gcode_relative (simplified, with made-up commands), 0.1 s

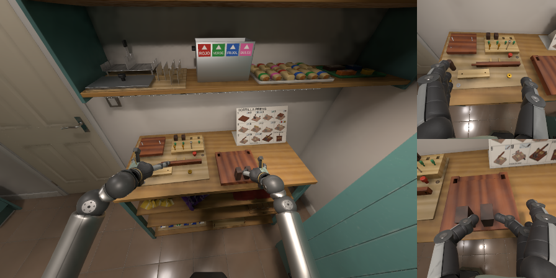R 611 -239 152, 77 7 -63, 10 -100 0, 29, tips 0 -24 144, 23 78 145, 0 23 146, -23 82 144. L 557 270 276, 82 1 -57, 1 -100 0, 126, tips 0 76 145, 23 -74 147, 0 -74 147, -23 -74 147. Base. Head 0 41. Camera 137 0 797, 75 0 -66, 0 -100 0

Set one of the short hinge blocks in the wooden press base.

T1 G91 G1 X6.4 Y13.1 Z7.2 A0.0 B0.0 C0.0 S35.9
T1 M100 (thumb) 0.0 -1.2 0.1
T1 M100 (index) 0.0 6.0 -3.0
T1 M100 (ring) 0.0 5.0 -3.0
